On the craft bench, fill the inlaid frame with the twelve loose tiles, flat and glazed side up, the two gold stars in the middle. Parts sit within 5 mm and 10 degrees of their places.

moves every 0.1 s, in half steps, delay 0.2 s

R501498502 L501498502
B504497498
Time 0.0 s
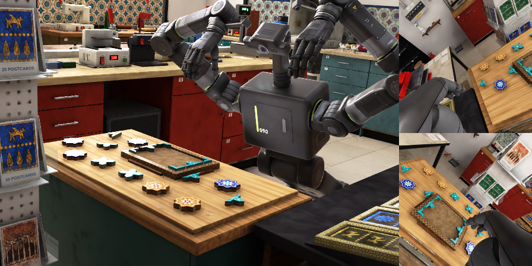C515 R509563644500600500437500422096t515488623i521606624m504606625r487607622l472604602e473542717 L573546580500600500563500578096t515512623i521394624m504394625r487393622l472396602e648548589

B515490492
B528482484
B538475477
B543471474
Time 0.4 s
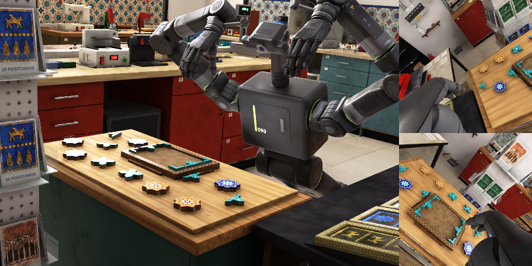C515 R505562644499600500436500423096t515488623i521606624m504606625r487607622l472604602e470542717 L568546579499600500564501577096t515512623i521394624m504394625r487393622l472396602e644548588

B542471476
B536476480
B525483485
L513494506 B511492493
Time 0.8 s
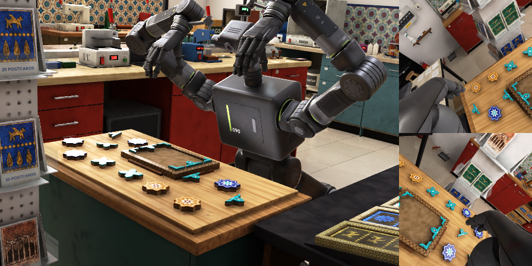C515 R476564644501600501431501428096t515488623i521606624m504606625r487607622l472604602e450543720 L534547575501600500569499572096t515512623i521394624m504394625r487393622l472396602e614548579

hold
hold
hold
hold
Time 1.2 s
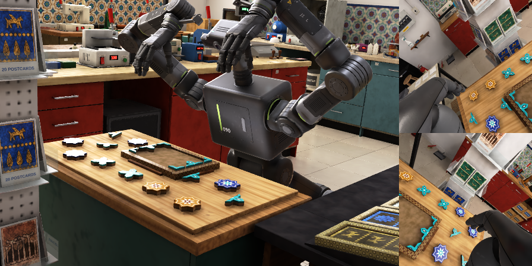C515 R471562646500600500429500429096t515488623i521606624m504606625r487607622l472604602e443542722 L528546576500600500571500571096t515512623i521394624m504394625r487393622l472396602e604548576

hold
hold
R503496505
hold
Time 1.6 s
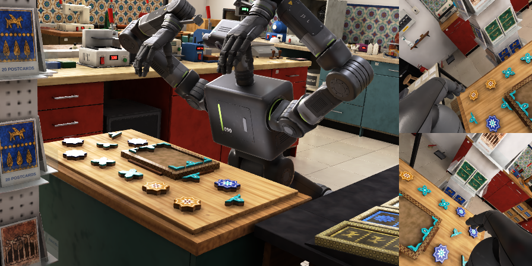C515 R471563645500600501429501429096t515488623i521606624m504606625r487607622l472604602e443542721 L528546575500600500571500571096t515512623i521394624m504394625r487393622l472396602e604548576

hold
hold
Ri499500500m500496500
Ri497500500m500476497r500484501l500495502
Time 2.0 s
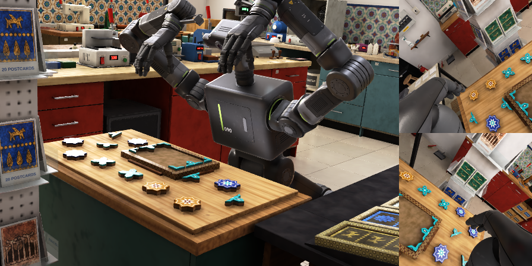C515 R471563646500600500429500429096t515488623i521606624m504606625r487607622l472604602e443542722 L528546575500600500571500571096t515512623i521394624m504394625r487393622l472396602e604548576

Ri496500500m501449480r500456492l502471507
Ri495500500m502445456r502438465l506442491
Rm502466457r503453448l507442463
Rm501488474r502479458l505467455
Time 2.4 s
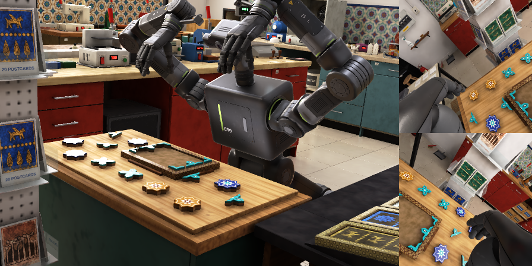C515 R471563645500600500429500429083t515488623i518605624m505566614r487574619l473585608e443542722 L528546575500600500571500571096t515512623i521394624m504394625r487393622l472396602e604548576

Rm501497492l501493467
Rm500499495l500500489
Rr500500498l501500498
Rr500500498l501500498
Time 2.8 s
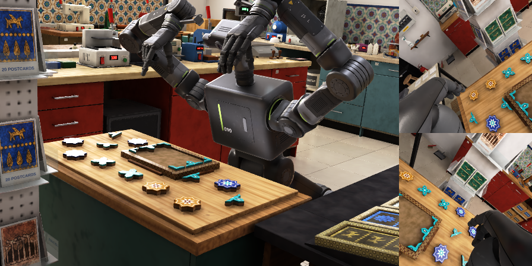C515 R471563646500600500429500429071t515488623i515605624m506543578r490540570l478539562e443542722 L528546575500600500571500571096t515512623i521394624m504394625r487393622l472396602e604548576

Rm500500499r500500498 Li499500500m500508500r500503501
Rr500500498 Li497500500m500530494r500525500l501510505
Rr500500498l500500499 Li495500500m501553474r501555484l504540505
Li495500500m502551453r502559458l507562483
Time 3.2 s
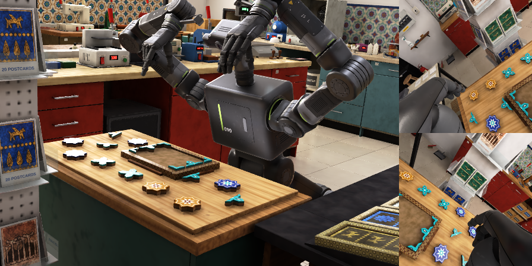C515 R471563646500600500429500429072t515488623i515605624m506544575r490540568l479539560e443542722 L528546575500600500571500571096t515512623i521394624m504399625r487395622l472396602e604548576

Lm502530457r502538446l506552457
Lm501509475r501512462l503524456
Ll500502473
Lr501500496l500500493
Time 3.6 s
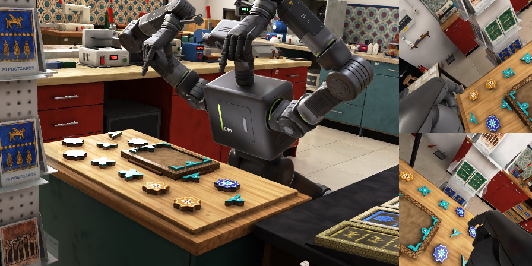C515 R471563646500600500429500429072t515488623i515605624m506544575r490540567l479539560e443542722 L528546575500600500571500571072t515512623i515395624m506456578r489460575l479462577e604548576

Ll501500498
R500500500t500505502i500489502 L499500503t500495502i500511502l501500498
R498504497t500511502i500483502 L499504503t500489502i500517502
R490514483t500511501i500484501 L496516500t500489501i500516501
R481530465500498500500t500512500i500489500 L489536497t500488500i500511500
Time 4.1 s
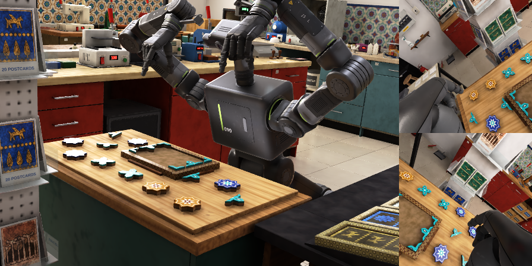C515 R471563645500600500429500429066t515490624i515599625m506544575r490540566l479539560e443543721 L528546575500600500571500571066t515510624i515401625m506456575r490460566l479461561e604548576

R470548446500496500500t500510500i500489500 L483554494t500490500i500511500
R462560432498496501500t500511500i500489500 L477570493500498500500t500489500i500512500
R459568424498496501500t500511500i500496500e481534460 L474576492t500489500i500511500
R457570421500496500500t500510500i500497500e485534455 L475578494t500490500i500510500
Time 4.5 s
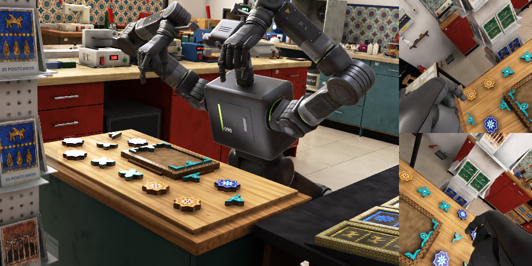C515 R467570638500600501430500428045t515504625i515584626m506544575r490540566l479539560e441546717 L526554574500600500571500571045t515496625i515416626m506456575r491460566l479461560e604552574

R457570421500494500500t500500499i500496500r500501499e486536453 L475580494t500490500i500506500e507528489
R457568421t500503500i501490499m500500498r500501498l500501498e487540452 L475580494t500491500i500504500
R456566422497496499500i500499500m500500499r500501500l500501500e492538451 L475578494t500501499i500503499
R456570422497496499500t500504500i500498500 L475578494500498500500t500496499i500508498m500500498r500500499l500500499
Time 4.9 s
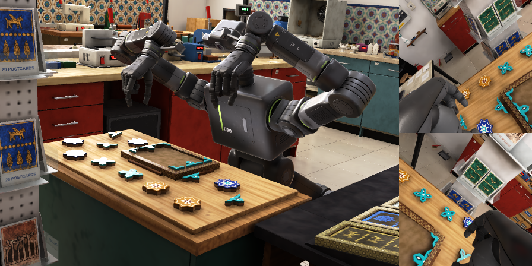C515 R457585620500600501433501426031t515515625i515577626m506544575r490540566l479539560e437553707 L520572572500600500570500571026t515484625i515429626m506456575r491460566l479461560e605558571

R456570422498496501500i499504500m500500501r500500501l500500501 L474578492t500496500i500501500m500500499r499500500l500499500
R457568421498496501500 L473580493t500496500m500500501l500499500
R461562428497496502500 L475580494t500499500i500498500m500500501l500500501
R466552439497496502500 L475578494498498501500t500494499i500506499m500500499r500500499l500500499
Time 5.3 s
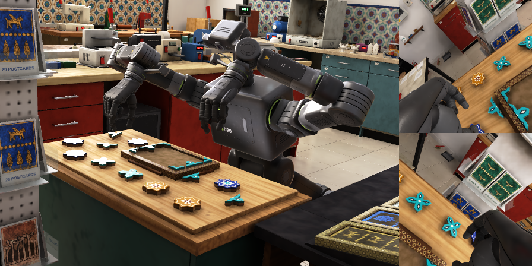C515 R448601603501600501435501424027t515517624i515573625m506544574r490541566l479540560e436562696 L514589570501600500570499572018t515479624i515434625m506456573r490460566l479461559e604564568

R475536459e508522467 L476572496t500499500i500499500m500499500r501500500l500501500e485520490
R487518478 L480558498m500500501
R495504491 L487540498m500500501r500500501
L493524500
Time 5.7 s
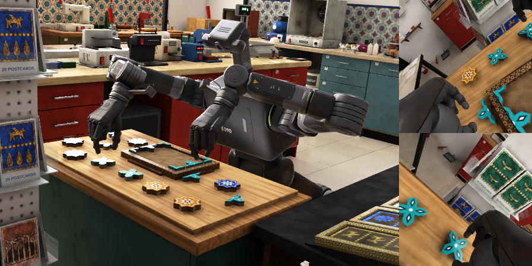C515 R440613589500600501437501422027t515517624i515576625m506544574r490540566l478539560e437569686 L509607568501600500569500573014t515474624i516434625m506456573r490460566l478461559e601570565

R499498503500498500500 L496508500
hold
L499498503i499500500
hold
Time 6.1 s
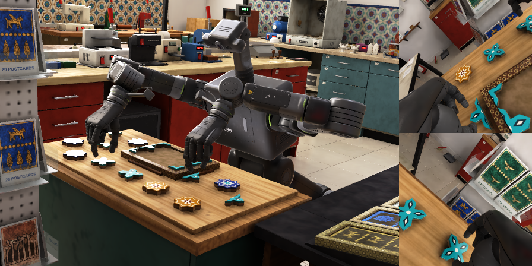C515 R440614588500600500438500422027t515517624i515576625m506544574r490540566l478539560e438570685 L507614567500600500569500572017t515476624i516431625m506456574r490460566l478461560e600572564

R501498502
hold
hold
R500496504 L500494504
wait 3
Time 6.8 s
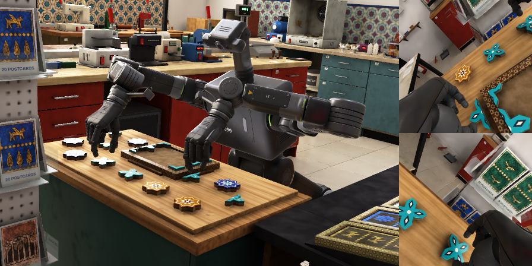C515 R440614588500600500438500421027t515517624i515576625m506544574r490540566l478539560e438570685 L506614567500600500569500572017t515476624i515431625m506456574r490460566l478461560e600572564

Rt499499500i500501500
R499502503
R499506503t500499500i500501500
R499510503
R501510502
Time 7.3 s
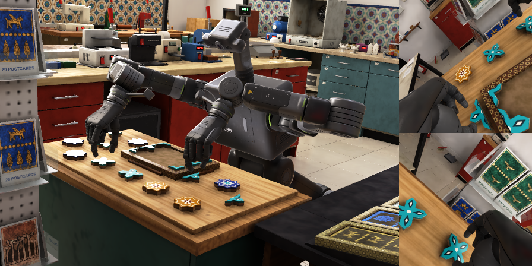C515 R440614588500600500438500421028t515517624i515577625m506544574r490540566l478539560e438570685 L506613568500600500569500572017t515476624i515431625m506456574r490460566l478461560e600572564

R501508502
R499508503
R499508503
R499510503
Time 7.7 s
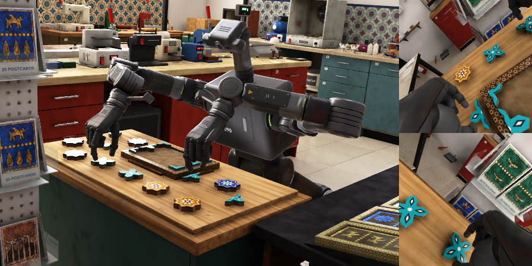C515 R440616588500600500438500421029t515516624i515577625m506544574r490540566l478539560e437571685 L506613567500600500569500572017t515476624i515431625m506456574r490460566l478461560e600572564

R499510503
R499510503
R501508502
R501508502
